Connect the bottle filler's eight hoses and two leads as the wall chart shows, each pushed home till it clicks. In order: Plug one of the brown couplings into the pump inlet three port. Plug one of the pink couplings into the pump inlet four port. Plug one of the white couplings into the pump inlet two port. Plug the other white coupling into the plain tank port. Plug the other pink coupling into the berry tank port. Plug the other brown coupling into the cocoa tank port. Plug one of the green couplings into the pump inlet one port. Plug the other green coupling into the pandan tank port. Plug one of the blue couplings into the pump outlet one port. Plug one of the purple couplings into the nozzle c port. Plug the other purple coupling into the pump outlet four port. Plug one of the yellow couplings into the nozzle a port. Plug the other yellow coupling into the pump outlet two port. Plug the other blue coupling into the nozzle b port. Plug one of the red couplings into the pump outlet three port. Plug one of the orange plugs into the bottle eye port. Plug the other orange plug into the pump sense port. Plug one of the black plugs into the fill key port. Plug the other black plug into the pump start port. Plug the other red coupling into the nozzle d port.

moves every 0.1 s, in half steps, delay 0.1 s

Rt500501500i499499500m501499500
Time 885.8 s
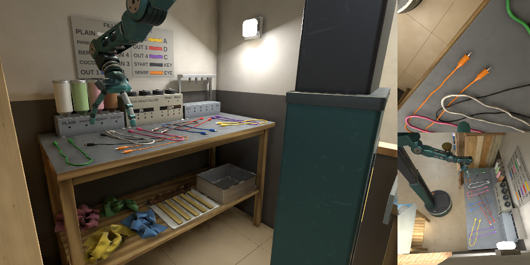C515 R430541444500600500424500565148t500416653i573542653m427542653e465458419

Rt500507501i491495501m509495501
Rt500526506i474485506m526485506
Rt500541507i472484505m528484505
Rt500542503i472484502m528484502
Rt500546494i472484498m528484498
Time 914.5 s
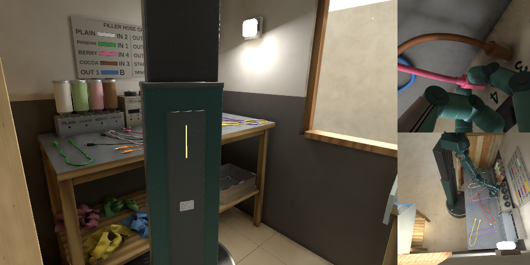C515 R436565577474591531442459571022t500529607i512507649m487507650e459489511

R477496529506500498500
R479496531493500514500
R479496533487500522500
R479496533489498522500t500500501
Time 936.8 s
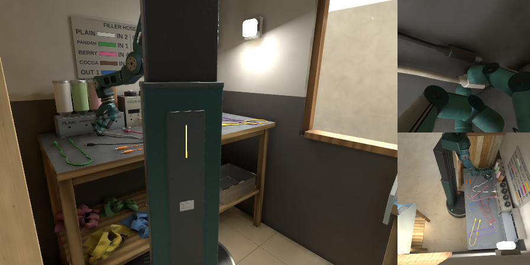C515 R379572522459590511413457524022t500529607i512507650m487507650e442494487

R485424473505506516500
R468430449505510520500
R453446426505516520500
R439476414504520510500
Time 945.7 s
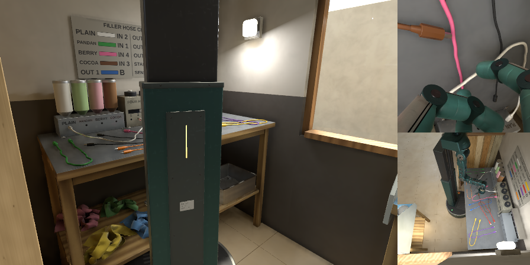C515 R450559527463588470431453445035t500529607i521512652m479512652e471501470

R538514509506480492500
R516504505
hold
R500500500
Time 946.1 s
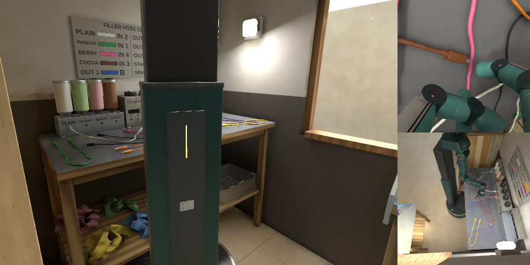C515 R458562529470591470437458435035t500529607i521512652m479512652e471501470

hold
R502510502
R506522506
R508528508
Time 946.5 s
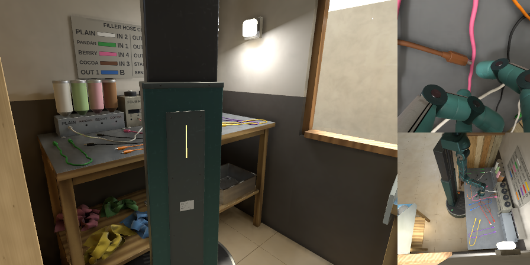C515 R458563529471591470436458435035t500529607i521512652m479512652e471501470

R508528508500502500500
R504520506
R502508502
R500502500
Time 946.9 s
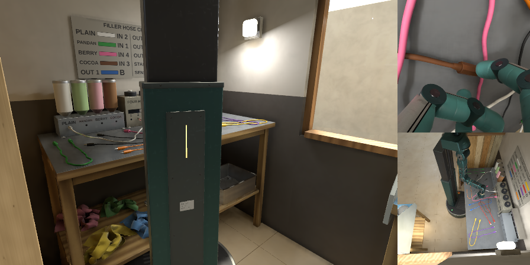C515 R459568531470591470436457436035t500529607i521512652m479512652e471501472

hold
hold
R500506500
R500518500
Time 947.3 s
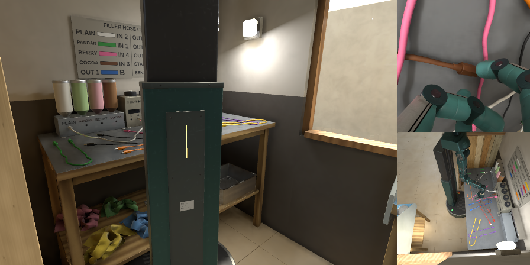C515 R459568531470591470436458436035t500529607i521512652m479512652e471501472

R500526500
R500524500
R500516500
R500508498
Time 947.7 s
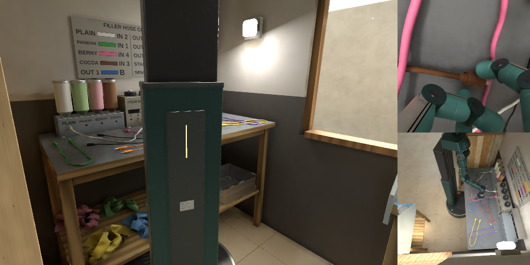C515 R459573531470591470436458436035t500529607i521512652m479512652e471501472

hold
hold
Ri498499501m502499500
Ri483490496m518490495
Ri477487488m523487487
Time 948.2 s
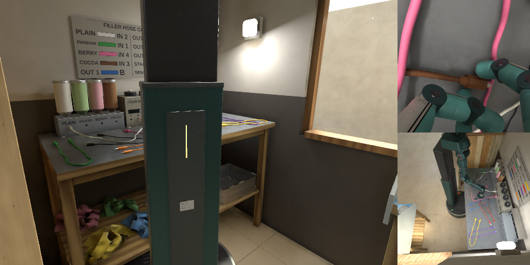C515 R459574530470591470436458436034t500529607i521512652m480512652e471501472

Ri477487485m523487485
Ri478487484m522487484
Ri478487484m522487484
hold
